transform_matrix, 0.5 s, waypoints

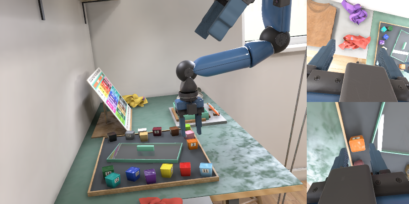R 387 -277 74, 0 0 -100, 99 -15 0, 47. L 495 131 438, 63 -13 -77, -20 -98 0, 94. Camera 750 650 457, -24 -94 -25, -96 27 -10
right matrix: 0.153 0.988 0.001 0.387 0.988 -0.153 0.004 -0.277 0.004 0.001 -1.000 0.074; gripper: 0.047
left matrix: 0.751 -0.199 0.630 0.495 -0.153 -0.980 -0.127 0.131 0.642 0.000 -0.766 0.438; gripper: 0.094

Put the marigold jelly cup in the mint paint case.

right matrix: 0.153 0.988 0.006 0.386 0.988 -0.153 -0.001 -0.276 0.000 0.006 -1.000 0.044
left matrix: 0.751 -0.199 0.630 0.495 -0.152 -0.980 -0.127 0.132 0.642 0.000 -0.766 0.438
